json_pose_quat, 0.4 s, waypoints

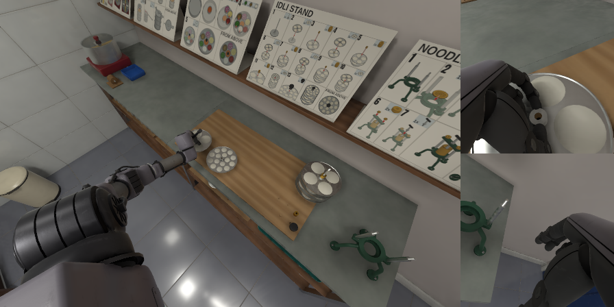R 523 -317 283, 0 -12 -99, 99 -11 1, 96, tips 15 -12 123, 26 105 124, 5 106 125, -16 106 122, -40 102 103. L 387 693 23, 46 -1 -89, 11 -99 7, 9, tips 16 -28 108, 22 -61 110, 5 -43 74, -11 -40 66, -27 -38 60. Base. Head 56 57. Camera 199 59 850, 30 46 -84, 83 -55 0
{"right": {"position": [0.523, -0.317, 0.283], "rotation": [0.046, 0.745, 0.664, -0.042], "gripper": 0.096, "thumb": [0.015, -0.012, 0.123], "index": [0.026, 0.105, 0.124], "middle": [0.005, 0.106, 0.125], "ring": [-0.016, 0.106, 0.122], "little": [-0.040, 0.102, 0.103]}, "left": {"position": [0.387, 0.693, 0.023], "rotation": [0.021, 0.970, 0.062, 0.234], "gripper": 0.009, "thumb": [0.016, -0.028, 0.108], "index": [0.022, -0.061, 0.110], "middle": [0.005, -0.043, 0.074], "ring": [-0.011, -0.040, 0.066], "little": [-0.027, -0.038, 0.060]}, "base": [0.000, 0.000, 0.000], "head": [0.984, 0.992]}

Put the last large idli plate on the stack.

{"right": {"position": [0.523, -0.318, 0.283]}, "left": {"position": [0.386, 0.693, 0.021], "gripper": 0.000, "thumb": [0.016, -0.035, 0.106], "index": [0.021, -0.052, 0.106], "middle": [0.005, -0.043, 0.071], "ring": [-0.011, -0.040, 0.063], "little": [-0.027, -0.038, 0.058]}}
